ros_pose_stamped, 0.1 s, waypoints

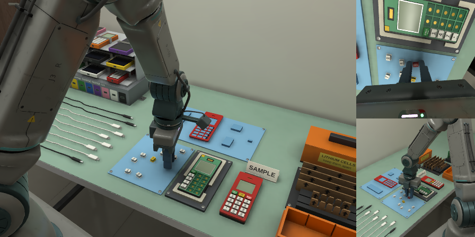R 450 -55 23, -1 0 -100, -93 -37 1, 17. Base. Camera -50 -434 588, 67 47 -57, 58 -82 0
pose: {position: {x: 0.4498, y: -0.0554, z: 0.0225}, orientation: {x: 0.827, y: -0.562, z: -0.004, w: 0.001}}
gripper: {position: 0.0175}
base: {forward: 0.0000, left: 0.0000, turn_left: 0.000}

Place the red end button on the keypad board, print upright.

pose: {position: {x: 0.4492, y: -0.0551, z: 0.0212}, orientation: {x: 0.827, y: -0.562, z: -0.003, w: 0.000}}
base: {forward: -0.0001, left: 0.0000, turn_left: 0.001}
